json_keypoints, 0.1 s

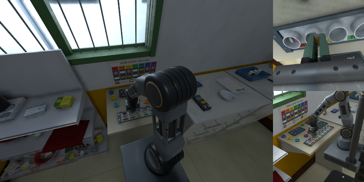R 379 55 54, 0 -1 -100, -8 -100 1, 9. Base. Camera 16 142 649, 66 -21 -72, -30 -95 0
{"arm": {"points": [378.8, 56.1, 173.5, 380.1, 69.4, 53.4, 377.7, 40.7, 53.7]}, "base": [0.0, 0.0, 0.000]}

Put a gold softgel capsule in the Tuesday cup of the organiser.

{"arm": {"points": [374.9, 60.8, 162.5, 375.9, 72.7, 42.3, 374.2, 46.3, 42.6]}}
